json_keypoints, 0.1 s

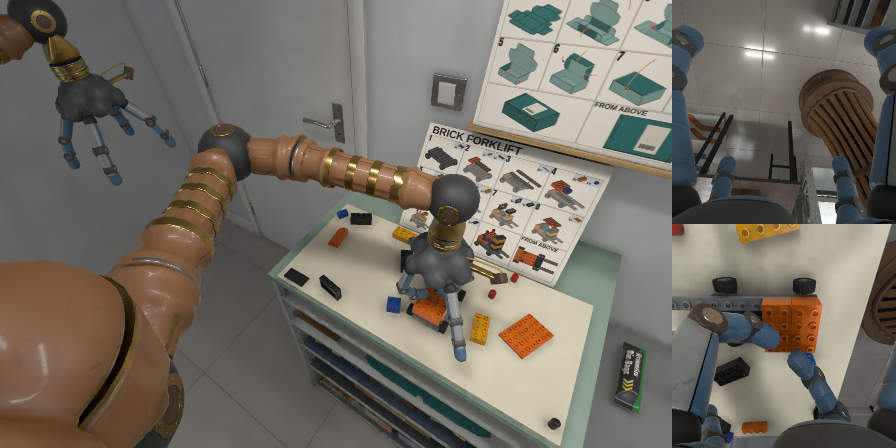R 277 -715 85, 0 0 -100, 14 99 0, 19, tips 0 -20 163, 146 0 157, 0 19 163, -146 0 158. L 745 -120 335, 0 0 -100, 0 -100 0, 195, tips 0 110 179, 110 0 179, 0 -110 179, -110 0 179. Base. Camera -73 -448 748, 69 -14 -71, -29 -95 -9
{"right": {"points": [276.7, -715.1, 205.1, 274.3, -734.2, 85.0, 279.8, -695.2, 85.2], "thumb": [0.0, -19.5, 162.7], "index": [146.0, 0.0, 157.4], "middle": [-0.2, 19.5, 163.1], "ring": [-145.7, 0.0, 157.9]}, "left": {"points": [745.4, -120.2, 454.8, 745.2, -227.6, 334.6, 745.2, -12.2, 335.1], "thumb": [0.0, 109.8, 178.8], "index": [109.8, 0.0, 178.8], "middle": [0.0, -109.8, 178.8], "ring": [-109.9, 0.0, 178.8]}, "base": [0.0, 0.0, 0.000]}

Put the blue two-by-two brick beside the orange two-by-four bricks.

{"right": {"points": [287.0, -695.4, 214.9, 286.2, -716.5, 94.8, 288.1, -673.2, 95.0], "thumb": [0.0, -22.5, 162.7], "index": [145.6, 0.0, 158.0], "middle": [-0.2, 22.5, 163.0], "ring": [-145.9, 0.0, 157.6]}, "left": {"points": [745.3, -119.9, 454.8, 745.0, -227.2, 334.6, 745.0, -11.8, 335.1]}, "base": [0.0, -0.1, 0.000]}
